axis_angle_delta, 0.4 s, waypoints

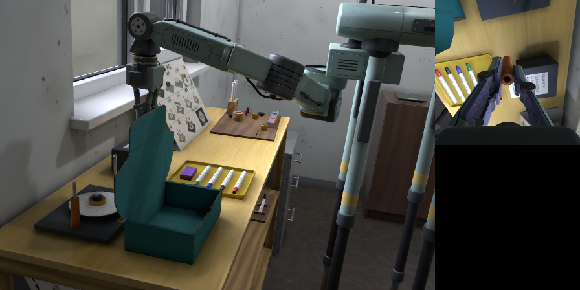R 681 316 194, 0 -1 -100, 98 -19 0, 16. Base. Camera 229 1382 521, 21 -92 -32, -97 -25 7

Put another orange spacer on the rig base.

position: 3.5 10.0 0.0; rotation: 0.05 0.00 1.00 11.9; gripper: 0.7
